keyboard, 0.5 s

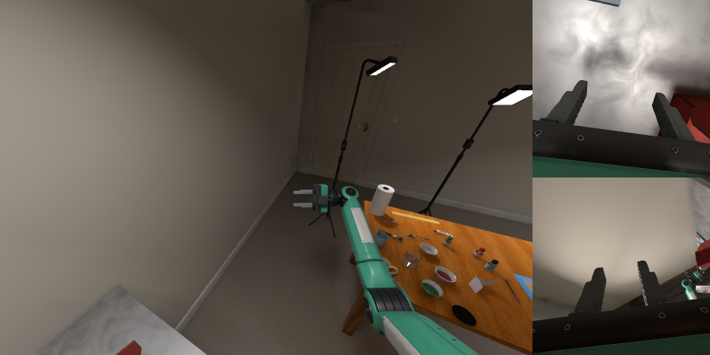R 123 449 569, -100 1 -4, 2 90 -43, 40. L -610 772 -165, -5 99 13, 45 -10 89, 81. Base. Camera 1752, 0 52 85, 100 0 0

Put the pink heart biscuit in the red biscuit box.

L> a115 f19 w26 q2 j4 z6
